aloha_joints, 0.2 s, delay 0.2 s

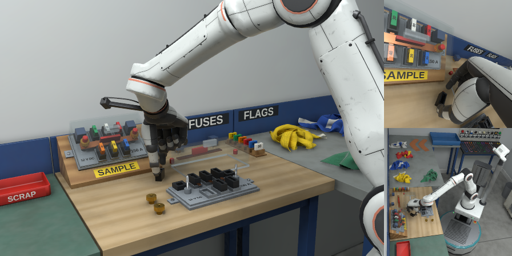R joints 33 22 97 -63 57 73, 532 -447 46, 0 -5 -100, -5 -100 5, 29, tips 22 31 177, 22 101 178, 9 61 105, -14 57 94, -30 55 84. Torso joints 402. Base. Camera 310 536 415, 12 -96 -26, -99 -12 -2
[0.579, 0.383, 1.697, -1.095, 0.994, 1.276, 0.21, 0.022, 0.031, 0.177, 0.022, 0.101, 0.178, 0.009, 0.061, 0.105, -0.014, 0.057, 0.094, -0.030, 0.055, 0.084, 0.402, 0.000, 0.000, 0.000]

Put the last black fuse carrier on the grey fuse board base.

[0.581, 0.397, 1.715, -1.105, 0.962, 1.308, 0.14, 0.021, 0.039, 0.177, 0.021, 0.096, 0.178, 0.009, 0.061, 0.104, -0.014, 0.057, 0.093, -0.030, 0.056, 0.084, 0.402, 0.000, 0.000, 0.000]
